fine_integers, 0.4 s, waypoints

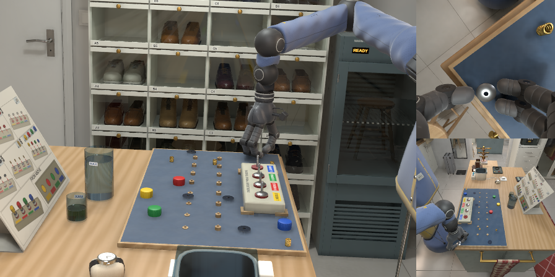R 517 -467 14, 0 0 -100, 59 81 0, 29, tips 0 -27 158, 15 25 160, -15 25 160. Camera 563 1376 610, 6 -96 -29, -100 -8 4
51660,-46662,1382,-9707,-29832,6,2901,0,-2692,15821,1517,2466,15959,-1517,2452,15952

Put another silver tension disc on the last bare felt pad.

51623,-46681,1246,-9707,-29808,17,1702,0,-2010,15911,1517,1868,16057,-1517,1866,16047
